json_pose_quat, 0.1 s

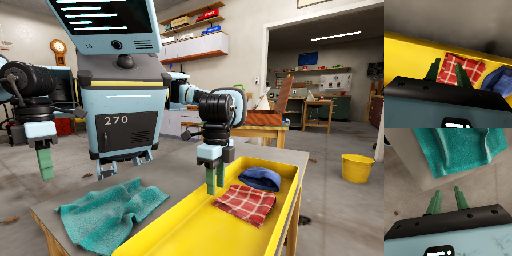R 436 -249 131, -1 0 -100, 96 26 -1, 31. L 590 128 60, 0 0 -100, -41 91 0, 37. Base. Camera 956 -142 302, -86 47 -18, 48 87 -2
{"right": {"position": [0.436, -0.249, 0.131], "rotation": [0.004, -0.607, -0.795, 0.002], "gripper": 0.031}, "left": {"position": [0.590, 0.128, 0.060], "rotation": [0.000, 0.210, -0.978, 0.001], "gripper": 0.037}, "base": [0.000, 0.000, 0.000]}

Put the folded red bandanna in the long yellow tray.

{"left": {"position": [0.584, 0.137, 0.046], "rotation": [0.001, 0.210, -0.978, -0.005], "gripper": 0.031}}
